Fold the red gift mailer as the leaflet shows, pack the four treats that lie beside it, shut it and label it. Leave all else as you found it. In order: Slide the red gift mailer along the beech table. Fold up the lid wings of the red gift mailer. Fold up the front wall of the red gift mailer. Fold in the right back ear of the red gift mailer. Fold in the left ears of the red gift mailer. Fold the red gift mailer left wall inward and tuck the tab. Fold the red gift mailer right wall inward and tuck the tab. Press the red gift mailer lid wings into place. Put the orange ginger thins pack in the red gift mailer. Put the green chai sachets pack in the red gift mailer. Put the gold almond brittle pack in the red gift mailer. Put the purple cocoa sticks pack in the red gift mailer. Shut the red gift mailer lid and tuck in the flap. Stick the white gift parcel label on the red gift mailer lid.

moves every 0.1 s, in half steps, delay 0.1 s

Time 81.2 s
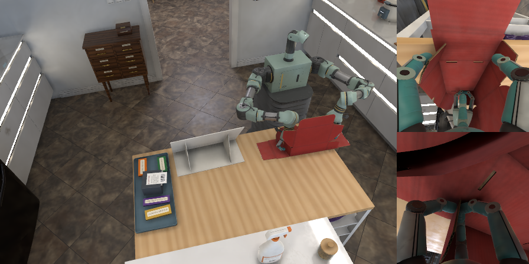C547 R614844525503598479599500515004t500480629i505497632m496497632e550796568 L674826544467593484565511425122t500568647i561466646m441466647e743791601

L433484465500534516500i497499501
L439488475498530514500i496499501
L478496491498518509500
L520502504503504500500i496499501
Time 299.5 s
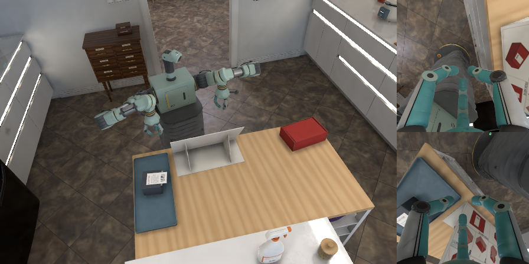C547 R408801538500600500588500548040t500472647i524513647m475514647e346765532 L514801589500600500540500408022t500519647i516491647m484491646e569762632

B484427503
B484429503
B485431503
B485433503
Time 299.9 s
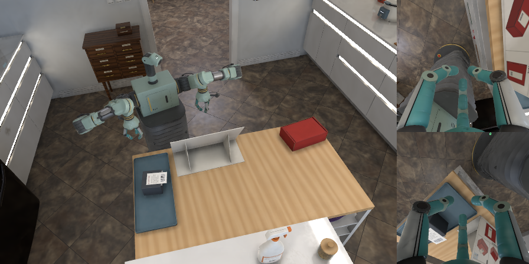C547 R379801532500600500588500548040t500472647i524513647m475514647e317765526 L484801584500600500540500409022t500519647i516491647m484491646e539762627

B486436503
B486438502
B487441502
B487444502
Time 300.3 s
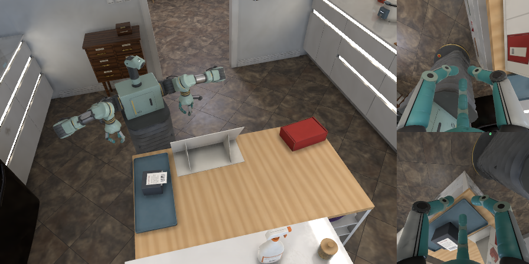C547 R353801526500600500587500549040t500472647i524513647m475514647e291765519 L458801579500600500541500409022t500519647i516491647m484491646e512762623

B488448502
B489452502
B490455502
B491459502
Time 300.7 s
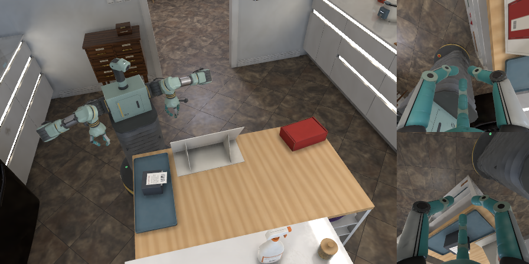C547 R333801522501600500587500550040t500472647i524513647m475514647e269765514 L437801575500600500542500409022t500519647i516491647m484491646e490762619

B492463502
B492467502
B493471501
B494476501
